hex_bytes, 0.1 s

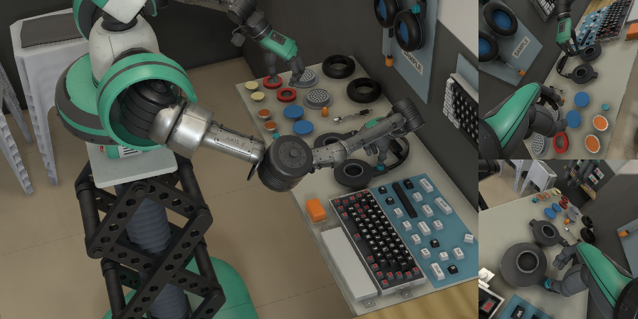R 237 1206 1341, 1 100 1, -36 0 93, 25, tips 15 26 125, 24 67 126, 6 66 126, -10 40 66, -22 39 59. L 23 1117 1564, 0 100 1, -95 0 31, 26, tips 15 -26 125, 24 -68 125, 6 -67 125, -10 -40 66, -21 -40 59. Base. Camera 1249, -6 66 75, 100 9 0

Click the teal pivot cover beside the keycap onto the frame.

80080481C800800800BE2800800800800800800800800800800800800800800800800800800800800800B9F800800800800800800800800800800800800800800800800800800
